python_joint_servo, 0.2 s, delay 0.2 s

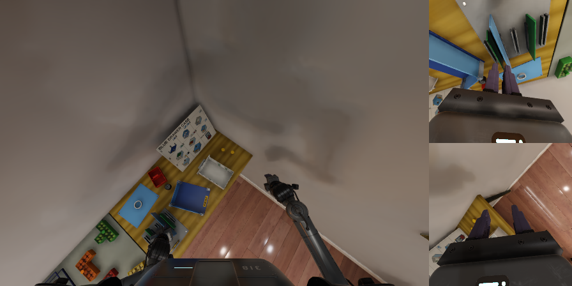R joints -31 26 -7 113 -10 -59 -72, 316 -311 998, 36 -9 -93, -91 -26 -33, 48. L joints -32 44 -63 109 58 -54 42, 66 277 944, 23 26 -94, -35 92 16, 13. Torso joints 738. Base. Head 0 69. Camera 216 0 1845, 36 0 -93, 0 -100 0
right.servo_j([-0.537, 0.453, -0.122, 1.968, -0.177, -1.022, -1.251])
right.gripper.move(0.048)
left.servo_j([-0.559, 0.763, -1.108, 1.900, 1.007, -0.941, 0.737])
left.gripper.move(0.013)
torso.move(0.738)
base.move(0.000, 0.000, 0.000)
head.move(0.000, 1.198)

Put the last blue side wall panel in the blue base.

right.servo_j([-0.536, 0.453, -0.124, 1.966, -0.174, -1.021, -1.252])
left.servo_j([-0.635, 0.647, -0.989, 1.790, 1.057, -0.851, 1.169])
